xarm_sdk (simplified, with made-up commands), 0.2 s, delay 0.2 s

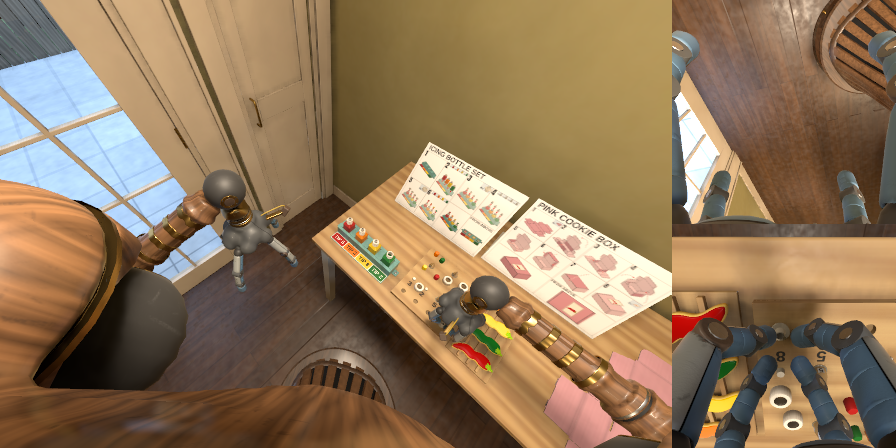R 397 -276 64, 0 0 -100, 97 26 1, 29, tips 0 -24 179, 23 0 179, 0 24 179, -24 0 179. L 364 339 269, 0 0 -100, 0 -100 0, 195, tips 0 110 179, 110 0 179, 0 -110 179, -110 0 179. Base. Camera 101 20 935, 54 16 -83, 29 -96 0
right.set_servo_cartesian([397.0, -276.4, 64.5, 179.7, -0.1, 105.1])
right.set_gripper_position(124)
right.move_thumb(0.0, -24.1, 179.0)
right.move_index(23.3, -0.2, 179.3)
right.move_middle(-0.2, 24.1, 178.8)
right.move_ring(-23.6, -0.2, 179.1)
left.set_servo_cartesian([364.5, 339.2, 268.6, 179.9, 0.3, 0.0])
left.set_gripper_position(850)
left.move_thumb(0.0, 109.8, 178.8)
left.move_index(109.8, 0.0, 178.8)
left.move_middle(0.0, -109.8, 178.8)
left.move_ring(-109.8, 0.0, 178.8)
base.move(0.0, 0.0, 0.0)

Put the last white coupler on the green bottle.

right.set_servo_cartesian([392.9, -281.0, 52.9, 180.0, 0.0, 105.1])
right.set_gripper_position(127)
right.move_thumb(0.0, -24.2, 179.0)
right.move_index(24.0, -0.2, 179.6)
right.move_middle(-0.2, 24.9, 179.0)
right.move_ring(-23.5, -0.2, 179.3)
left.set_servo_cartesian([365.2, 339.4, 268.3, 179.9, 0.2, 0.0])
base.move(-0.1, 0.0, 0.0)
